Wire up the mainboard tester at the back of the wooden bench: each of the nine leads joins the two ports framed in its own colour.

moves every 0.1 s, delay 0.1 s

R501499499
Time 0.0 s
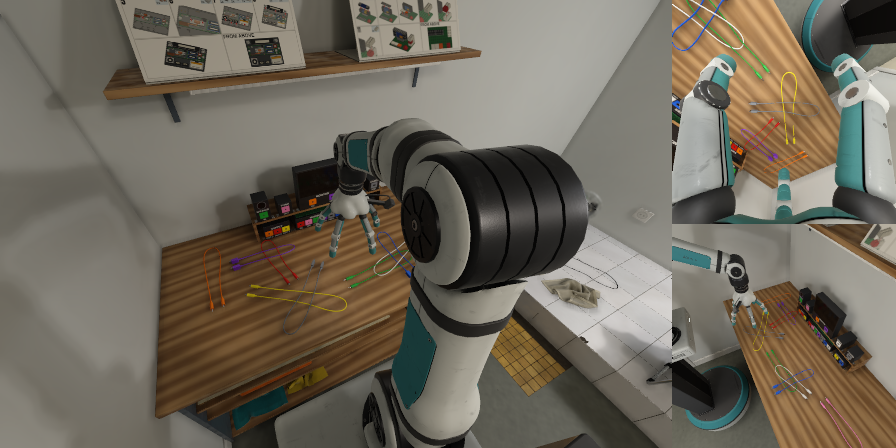C543 R511630383500600500409500460158t500410647i585472647m553573647r447573647l415472647e530533289

R496500497500496501500t500504500i496501500m498497500r502497500l504501500
R487502493500489502500t500507500i493502500m496494500r504494500l507502500
R476510488498481502500t500510500i491503500m494492500r506492500l509503500
R465521483495476501500t500510500i490503500m494492500r506492500l510503500
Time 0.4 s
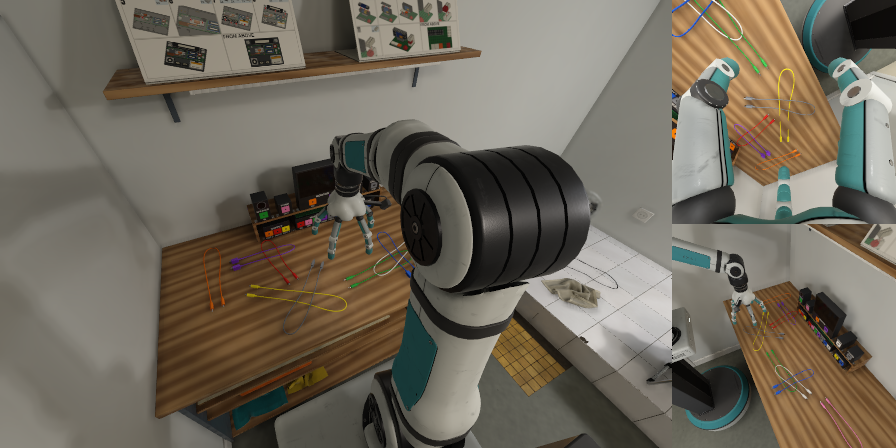C543 R507631381498600500414498450153t500416647i580474647m550568647r450568647l420474647e530533288

R458529480493474501500t500509500i490503500m494491500r506491500l510503500
R457532480492475502500t500506500i490504500m494491500r506491500l510504500
R458532480492476502500t500505500i490504500m494491500r506491500l510504500
R459533481492477501500t500505500i490504500m493491500r507491500l510504500
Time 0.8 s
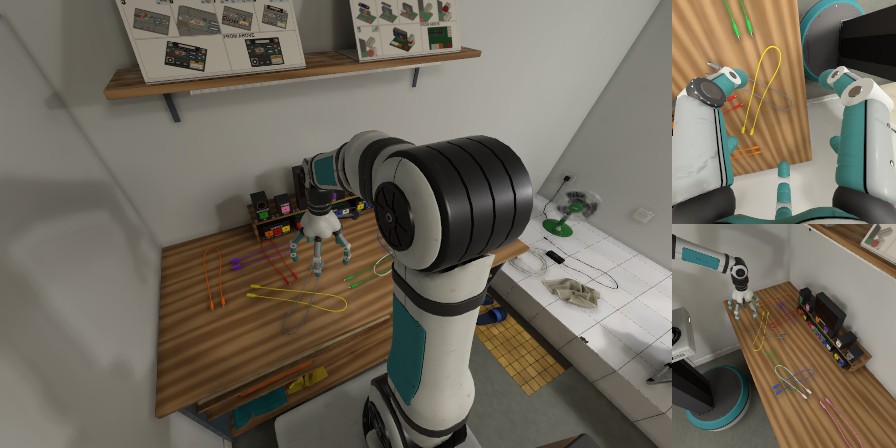C543 R489644373499599488438490422128t500426647i568478647m542558647r458558647l432478647e525534295

R459533481493477501500t500507500i490503500m493491500r507491500l510503500
R459534480493478502500t500508500i489503500m493491500r507491500l511503500
R460534480493478502500t500508500i489503500m493491500r507491500l511503500
R460534481493478502500t500508500i489503500m493491500r507491500l511503500
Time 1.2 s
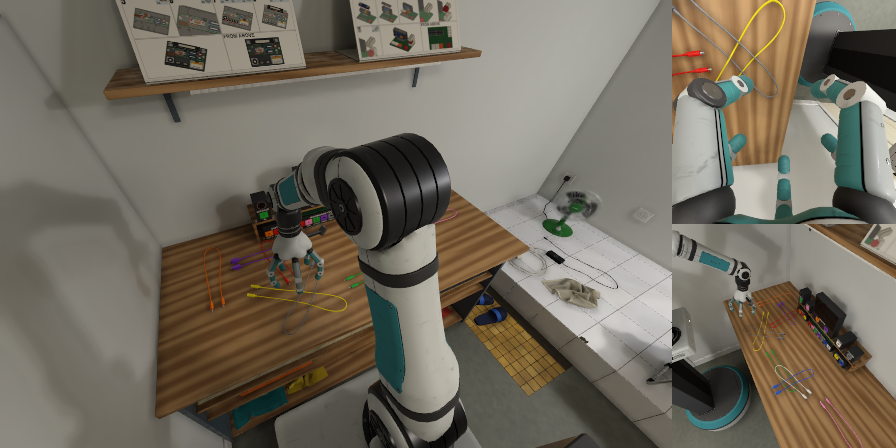C543 R471658364504597478468480407106t500434647i556482647m534547647r466547647l444482647e515539305

R460535481493479502500t500509500i489504500m493491500r507491500l511504500
R461536481494480502500t500509500i489504500m493490500r507490500l511504500
R462536481495480503500t500509500i489504500m493490500r507490500l511504500
R462536481495480504500t500509500i488504500m493490500r507490500l512504500
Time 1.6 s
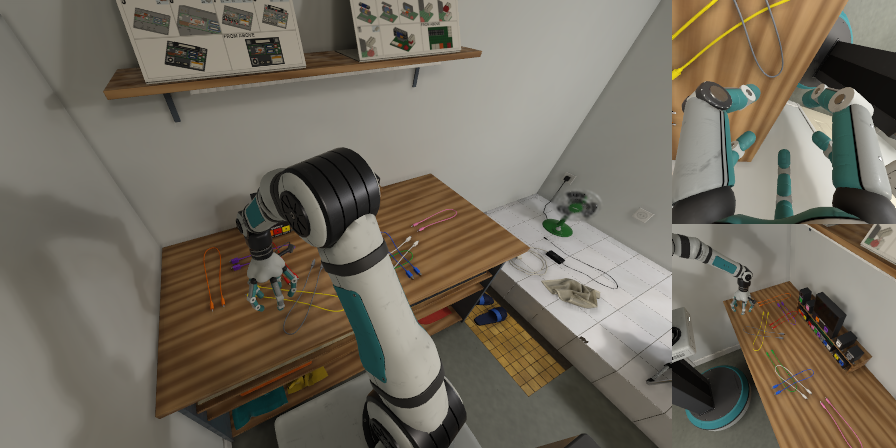C543 R454674356511595471499471404081t500445647i543486647m526537647r474537647l457486647e500548314

R463537481495480504500t500510500i488504500m493490500r507490500l512504500
R464539482495480505500t500511500i488504500m493490500r507490500l512504500
R471535486495483505500t500512499i494502499m496495499r504495499l506502499
R482527491496488504500t500512499i494502499m496495499r504495499l506502499
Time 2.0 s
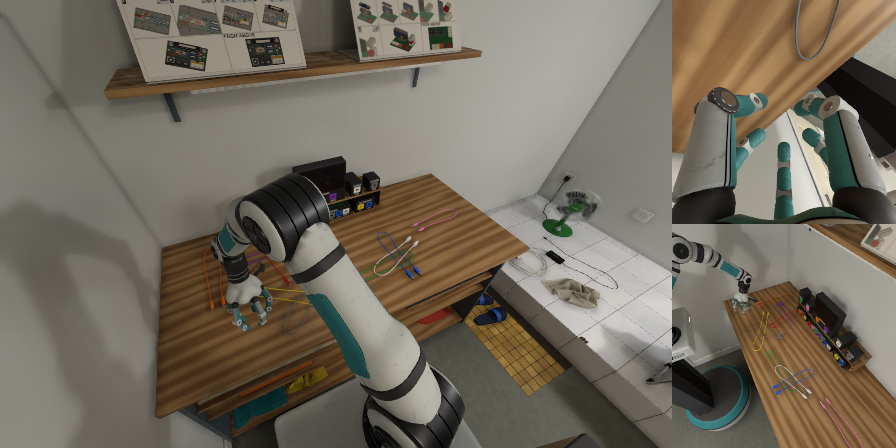C543 R438691348515593467529464411054t500457647i530490647m518525647r482525647l470490647e485560319

R492516495498493503500t500511500
Rt500508500i499500500m500499500r500499500l501500500
Rt500511496i482506492m489485492r511485492l518506492
R501498500t500501500i499500500m500499500r500499500l501500500
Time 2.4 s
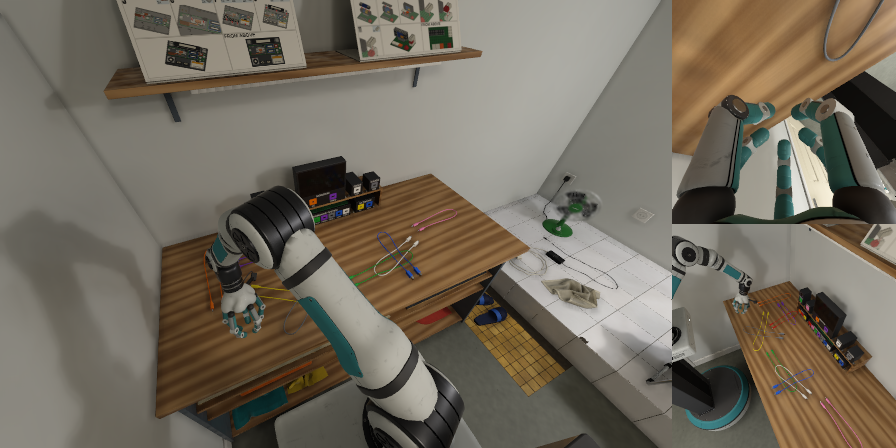C543 R434697346516593466538462416040t500470647i526492646m516522646r484522646l474492646e479566321

Rt500502501
Rt500510496i491503495m494492495r506492495l509503495
Rt500499501i504499502m502504502r498504502l496499502
R502498499t500498501
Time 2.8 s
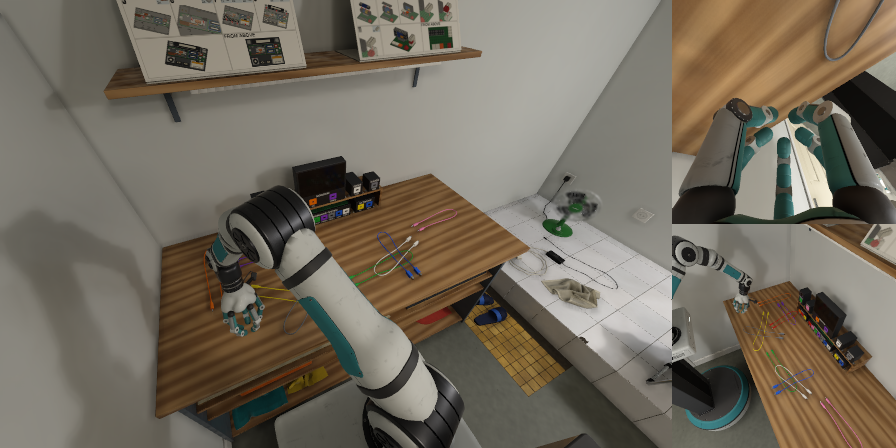C543 R434697346515593466538463415023t500478644i518494643m511515643r489515643l482494643e479566321

hold
hold
R502499500
Rr499500500 B500498500
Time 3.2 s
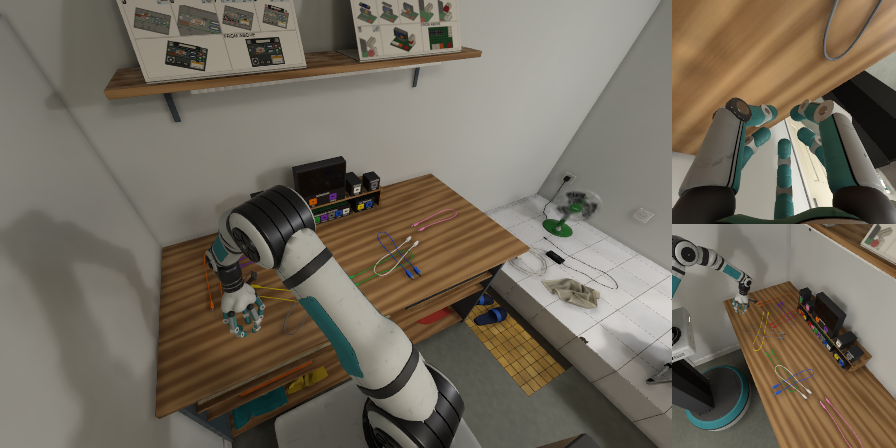C543 R434697346515593466538463415036t500473647i525492647m515521647r485521647l475492647e480566321

B500493500
B500486500
B501478500
B501471500
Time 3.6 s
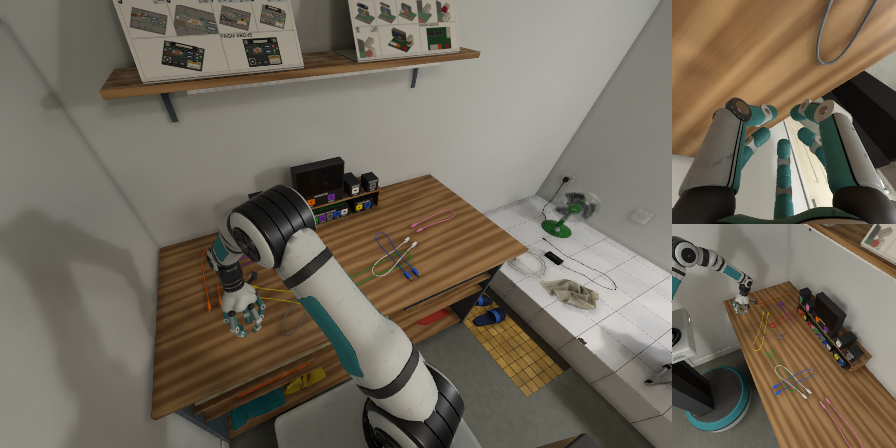C543 R436693347515593466537463415037t500473647i525492647m515522647r484521647l475492647e482562322

B501465499
B501459499
B501453499
B501448500
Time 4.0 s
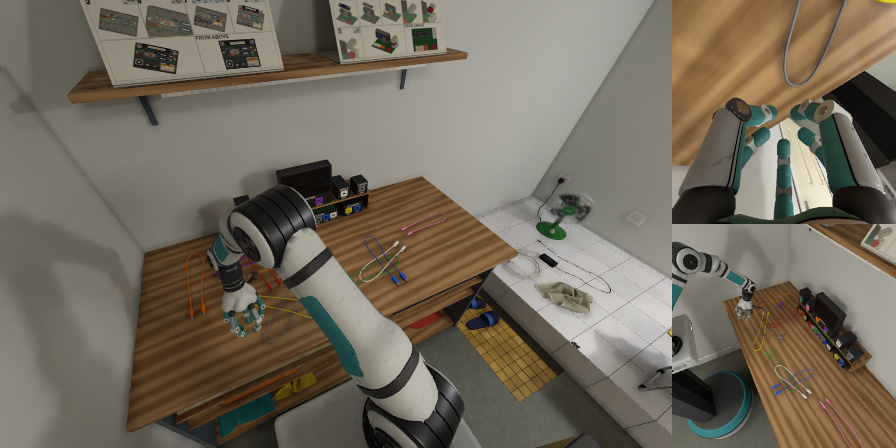C542 R435696347516593466538463416037t500473647i525492647m515522647r484521647l475492647e478565321

B502443500
B502438499
B502435499
B502432499
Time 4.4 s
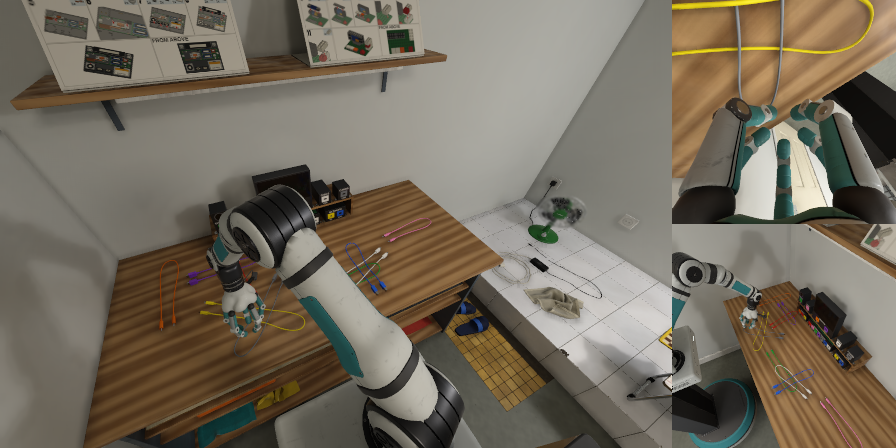C543 R434696345516593466539463416037t500473647i525492647m515522647r484521647l475492647e480565320

B502430499
B501428499
B501427499
B502427499
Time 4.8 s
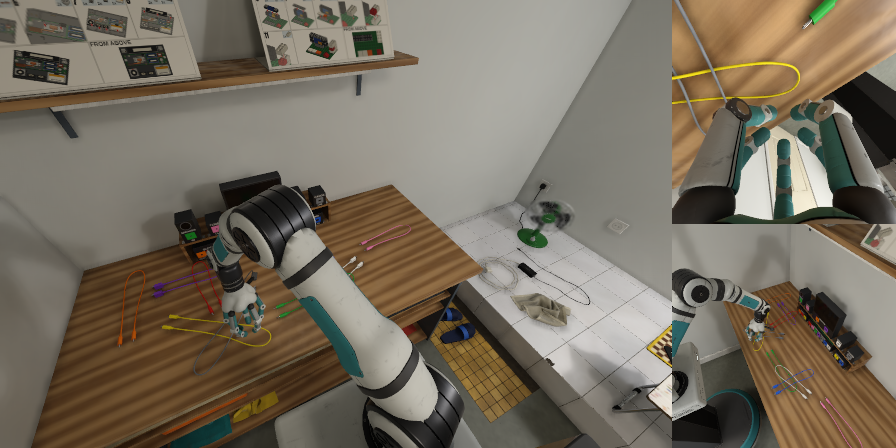C543 R436697347516593466538463416037t500473647i525492647m515522647r484521647l475492647e478566320

B502428499
B502429500
B502431500
B502434499
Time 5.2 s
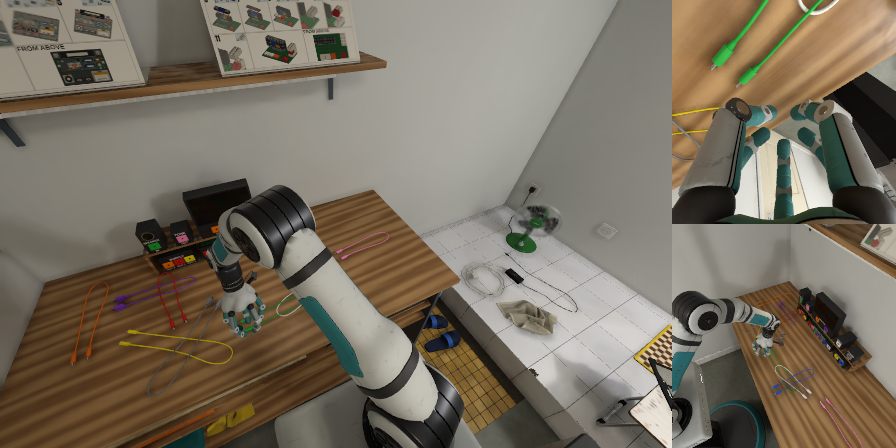C543 R435698347515593466537463415037t500473647i525492647m515522647r484521647l475492647e477568320

B502437499
B502440499
B501445499
B501451499
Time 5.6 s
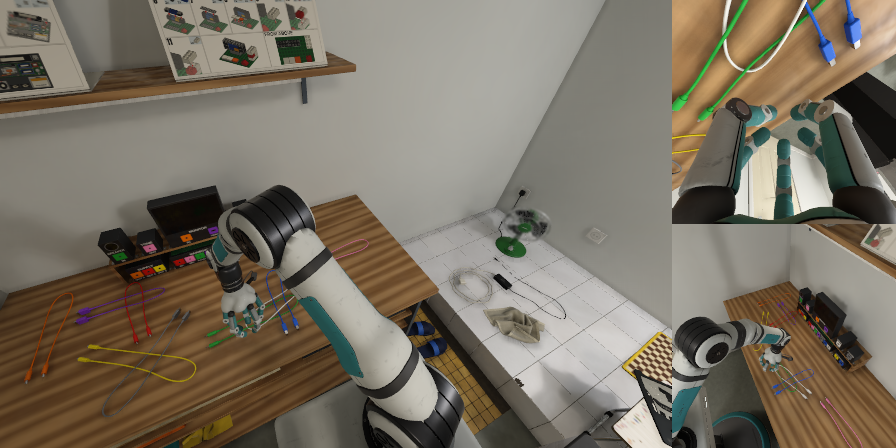C543 R437697347515593466538463415037t500473647i525492647m515522647r484521647l475492647e480567321

B501456500
B501462500
B501468500
B501475500
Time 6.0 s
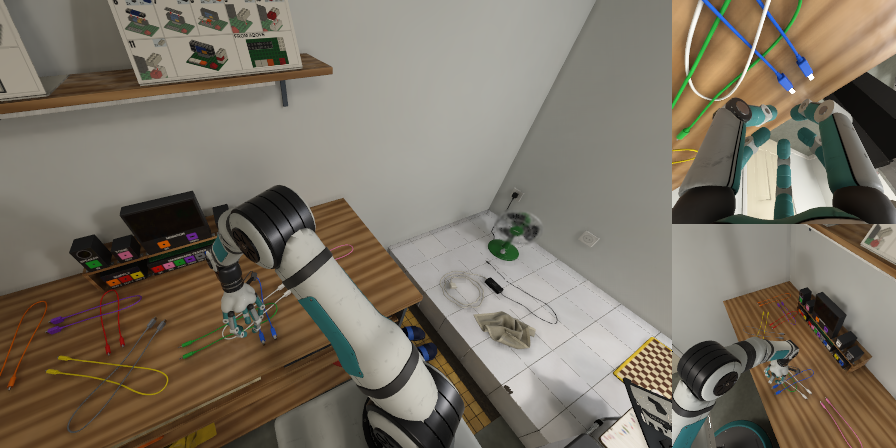C543 R430702346515593466538463415037t500473647i525492647m515522647r484521647l475492647e474572319

B500482500
B500489499
hold
hold
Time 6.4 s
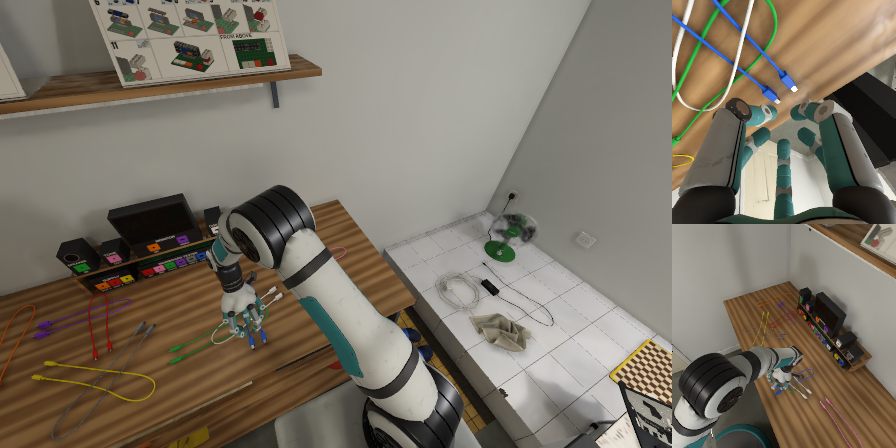C543 R432698345515593466538463415037t500473647i525492647m515522647r484521647l475492647e477568319

hold
hold
hold
hold
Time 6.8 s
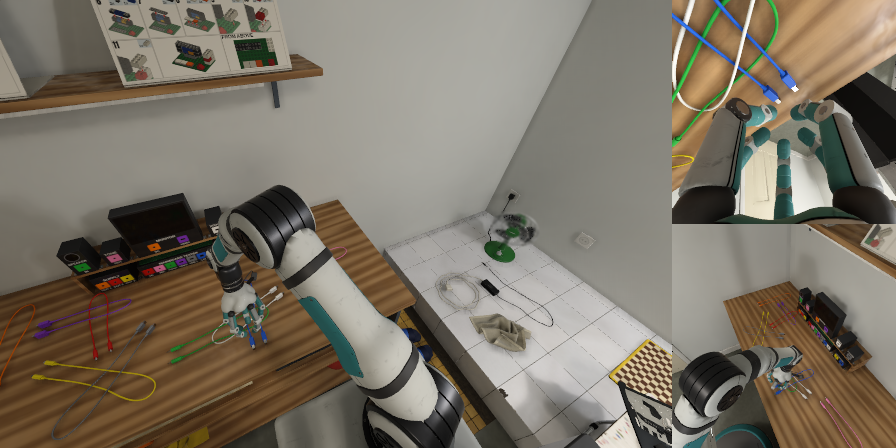C543 R433695339516593466539463416037t500473647i525492647m515522647r484521647l475492647e479564314

hold
hold
Rt500512500m505506500r495507500
Rt500526493
Rt500534481r496506500
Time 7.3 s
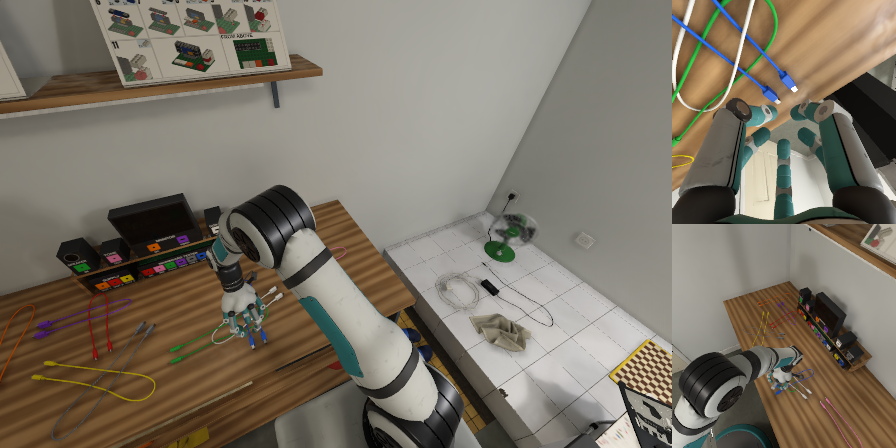C543 R433695339516593466539463416037t500475647i525492647m516523647r484522647l475492647e479564314

Rt500536468
Rt500531466
Rt500520474
Rt500510485
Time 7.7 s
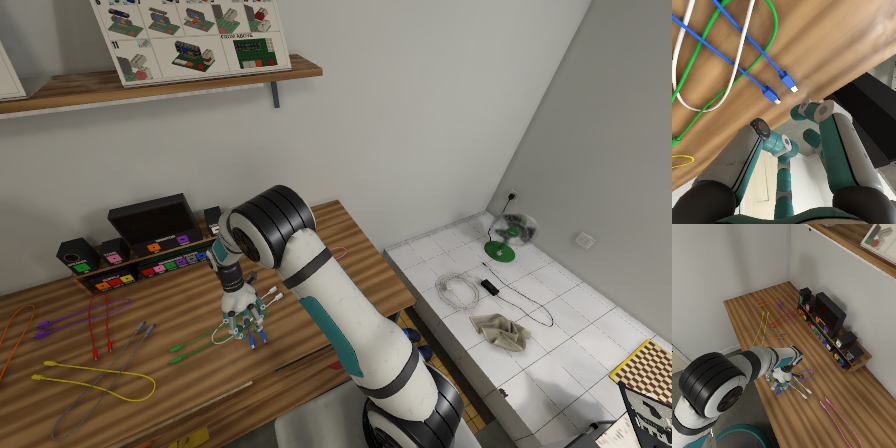C543 R433695339516593466539463416042t500518618i525492647m520527647r480528647l475492647e479564314

Rt500503491
hold
hold
Ri489504500
Ri478507487
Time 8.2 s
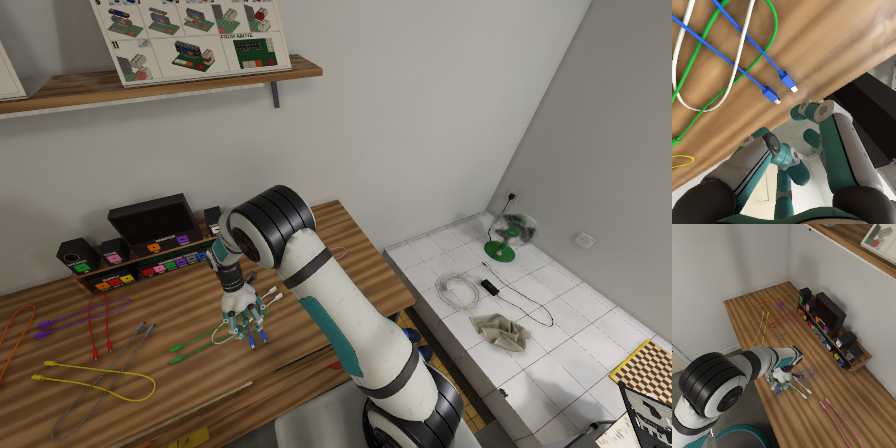C543 R433695339516593466539463416049t500528601i525492647m520528647r480528647l475492647e479564314

Ri477507487
Ri478507485
Ri481506483
Ri483506482
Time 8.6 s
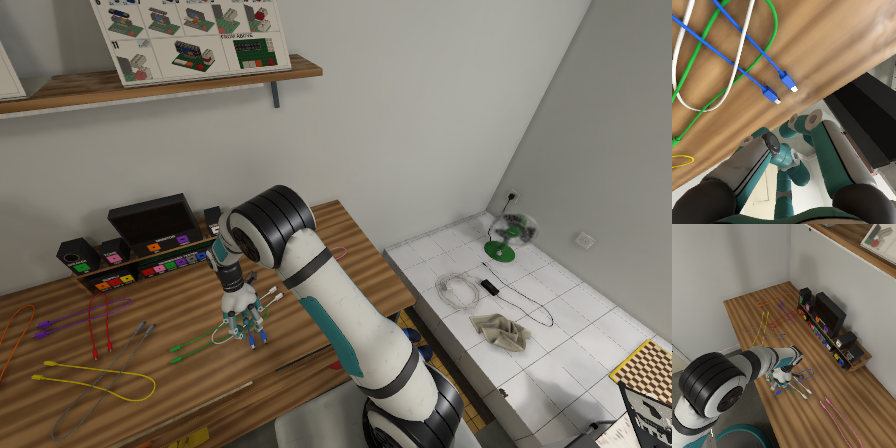C543 R433695339516593466539463416049t500528600i505498637m520528647r480528647l475492647e479564314

Ri486504482
hold
hold
R497502498
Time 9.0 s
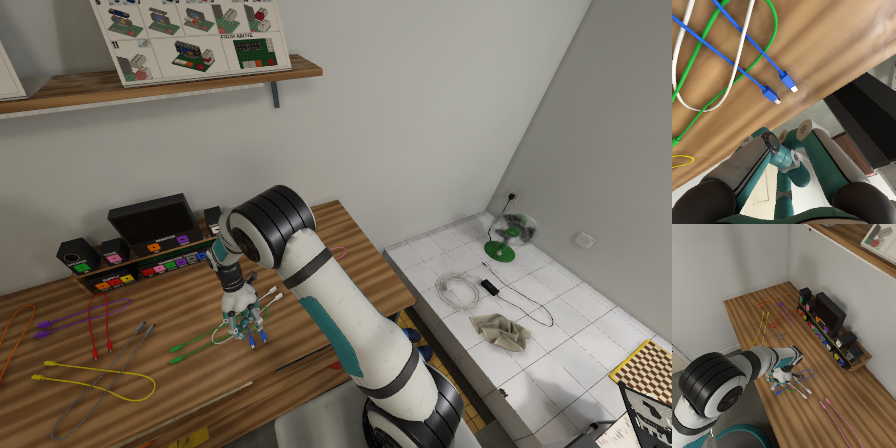C543 R433695339516593466539463416049t500529599i486504618m520528647r480528647l475492647e479564314

R493506497
R491508496500499500500i497501496
R491507496
R491506496
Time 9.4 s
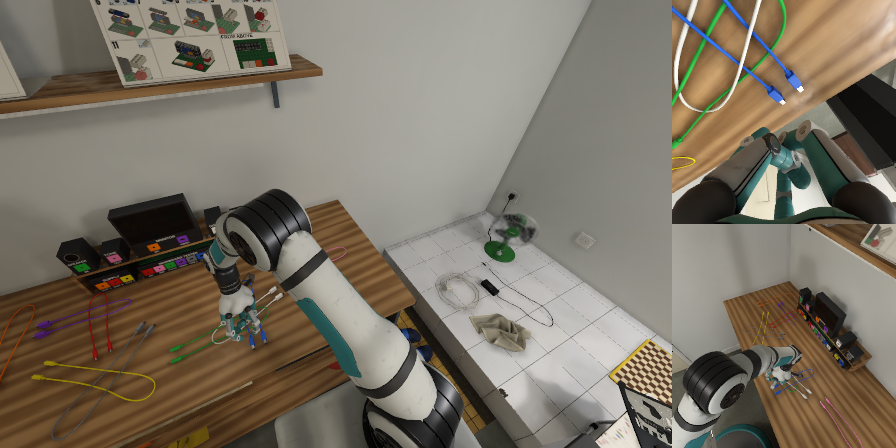C543 R430697338516593466539462416049t500529598i486504618m520528647r480528647l475492647e476567314

R492506497i497501495
R496504498
hold
hold
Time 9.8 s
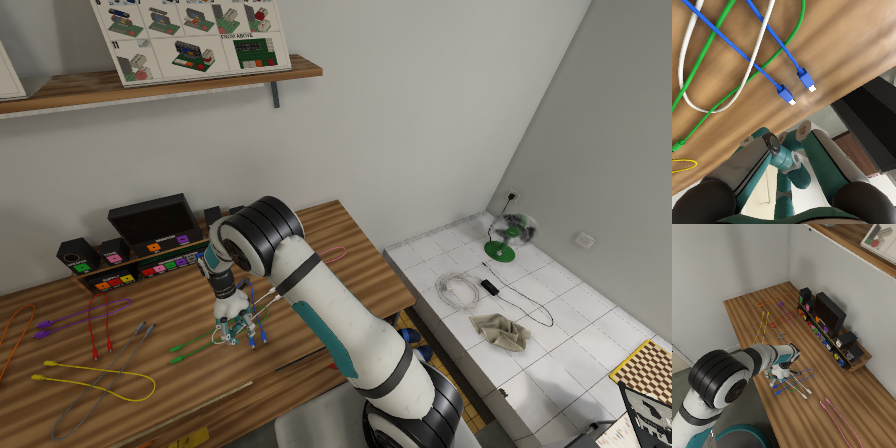C543 R426700337516593466539462416049t500529598i485505617m520528647r480528647l475492647e474570314

hold
Ri507498512m504505500r496505500l486495500
Ri517494519l476492505
Ri518494518l474491505
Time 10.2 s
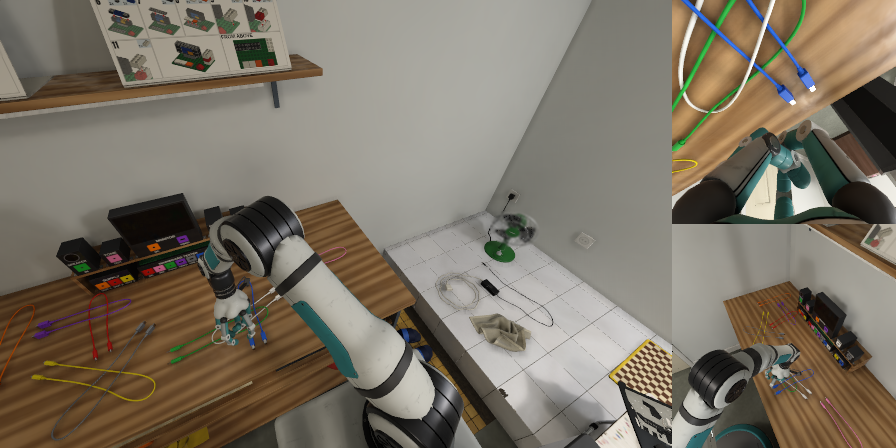C543 R426700337516593466539462416050t500529598i486504619m521528647r479529647l473491647e474570314

Ri520493516r499502500l474491502
Ri522493514l473491499
Ri523493512l473491496
Ri525492510l473492494
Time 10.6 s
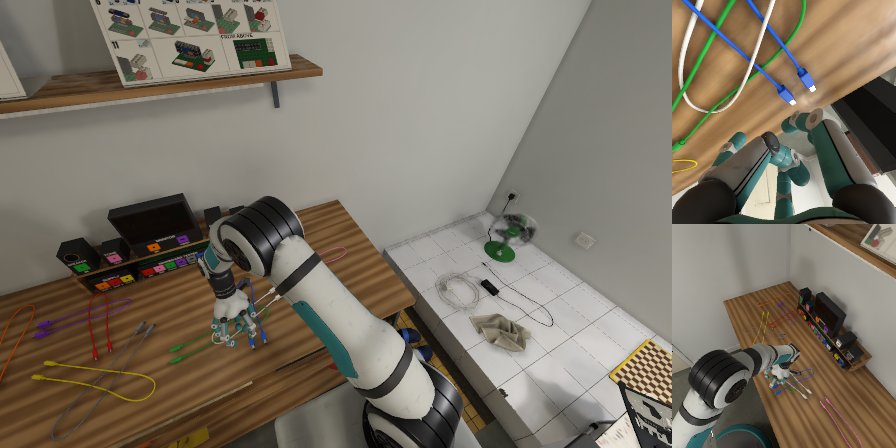C543 R426700337516593466539462416057t500528600i512496643m524532647r476533647l437479651e474570314

Ri526492508l474492491
Ri526491506l474492489
Ri527491503l475492486
Ri527491500l479493486
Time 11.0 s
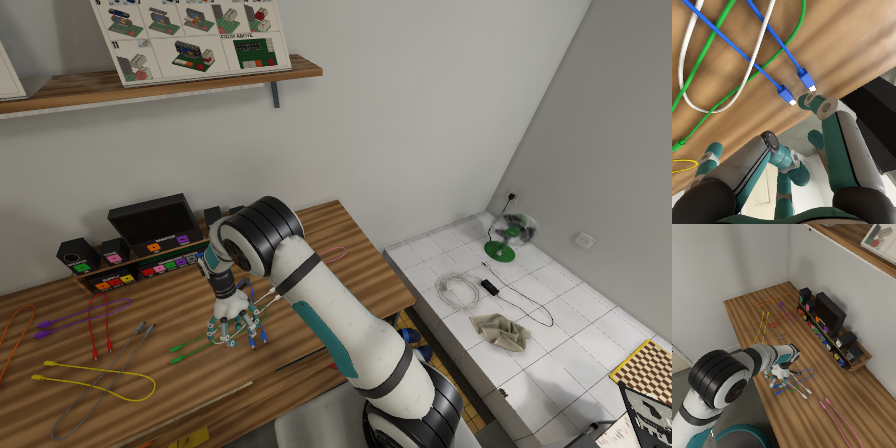C543 R427700337516593466539462416057t500528600i539487652m524533647r476533647l409470643e474570314

Ri528491497l487496490
R502497500i527491495
R504488502i527491492
R507477505500499501500i526492489
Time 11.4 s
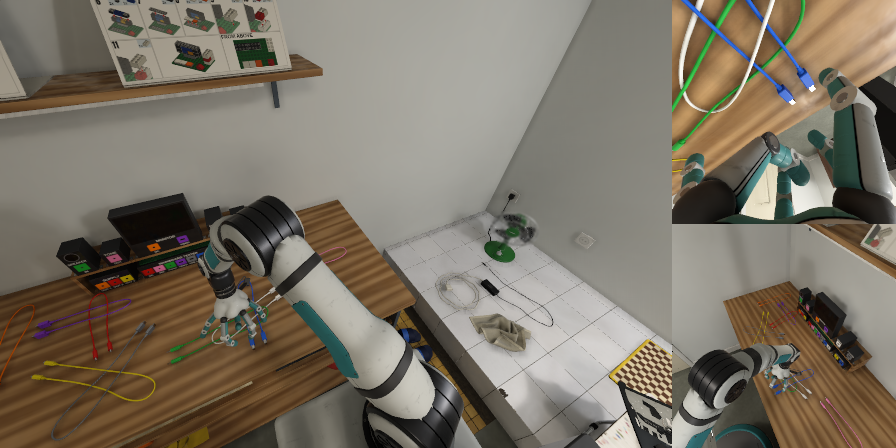C543 R427699337516593466539462416057t500528600i575475651m524533647r476533647l389464630e474569314

R512467508i523493489
R516461511501501501500i520494488
R518459513i517494487
R519462513500501500500i512496490
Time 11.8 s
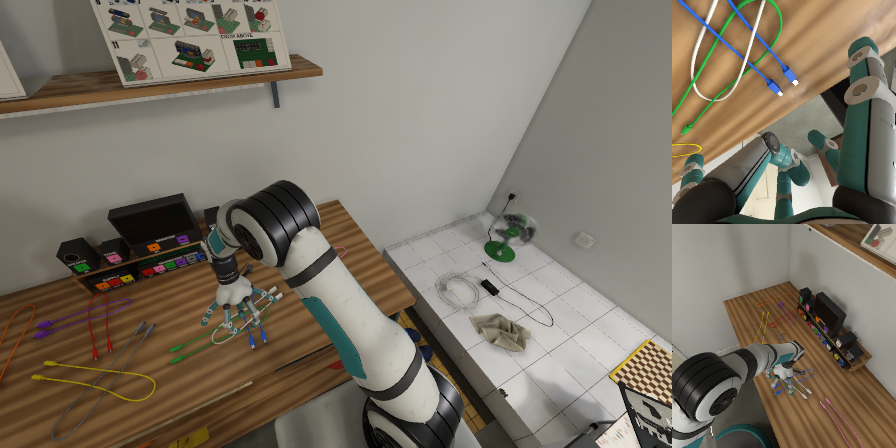C543 R432685341514593467540464416057t500528600i602467638m524533647r476533647l389464629e481561313

R516473511499501499500
R512484508
R507493504
R503497501
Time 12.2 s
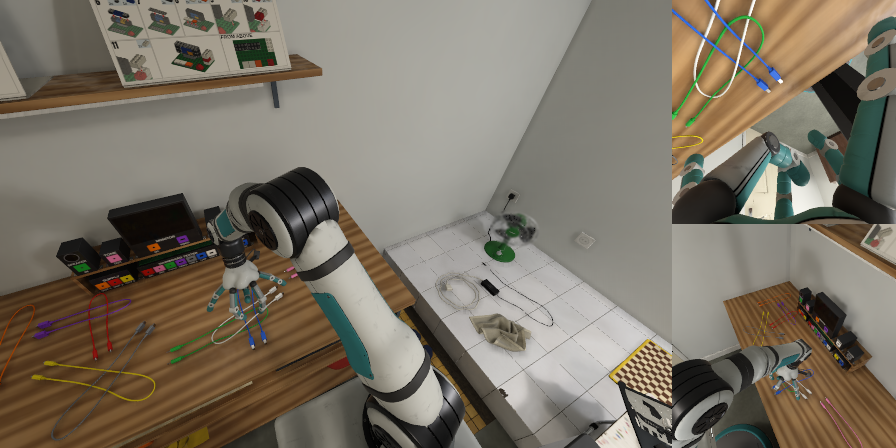C543 R437675346515593466539463416057t500528600i611464630m524533647r476533647l389464629e487555312

hold
hold
R501501500
R501506500e498509501
R501514500e499517500
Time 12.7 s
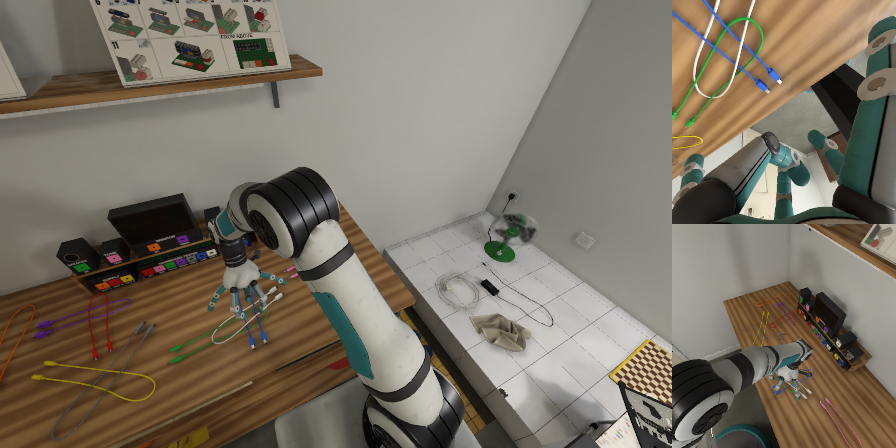C543 R437675346515593466539463416057t500528600i612464630m524533647r476533647l389464629e487555312

R501521499e499523501
R501525499500500500500e497525502
R501524499e497524502
R501521500e499522501
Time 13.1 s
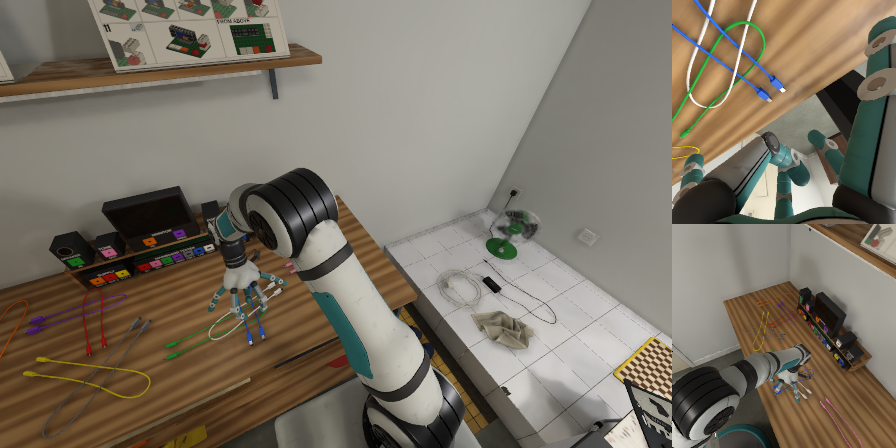C543 R437681352515593466538463415057t500528600i612464630m524533647r476533647l389464629e486558318

R502520500e499522501
R502520500e499522500
R501520499e499522500
R501519499e499521500
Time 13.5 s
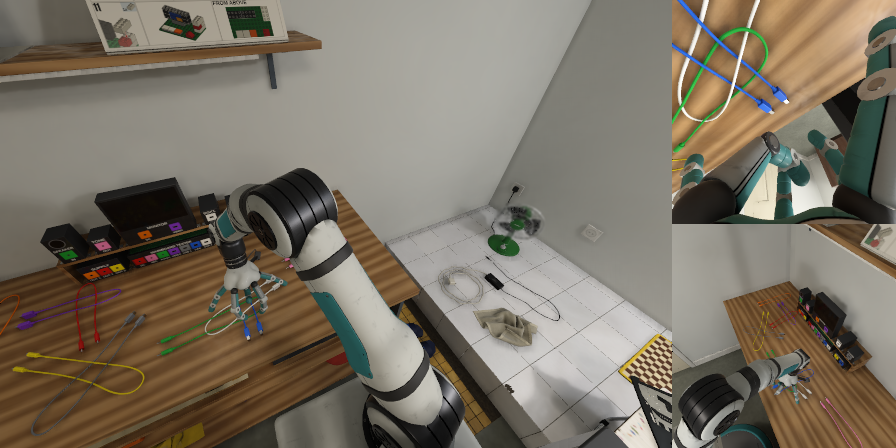C543 R435681352515593466538463415057t500528600i612464630m524533647r476533647l389464629e484560318

R501516499e500520500
R502510500e502517498
hold
hold
